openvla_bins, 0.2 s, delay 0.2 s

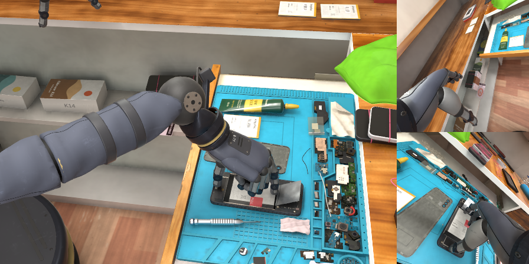R 85 94 839, 3 71 70, 98 12 -16, 59, tips 15 -4 124, 15 97 125, 6 43 74, -10 40 65, -21 39 59. L -263 -246 965, 6 72 69, -82 43 -38, 96, tips 15 12 123, 21 -106 124, 4 -106 125, -13 -107 122, -28 -104 102. Camera 1338, -6 -72 -69

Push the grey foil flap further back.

129 125 125 127 131 125 164 128 128 128 128 122 130 128 128 128 128 128 128 128 128 128 128 128 128 128 128 128 255 128 128 128 128 128 128 128 128 128 128 128 128 128 128 128
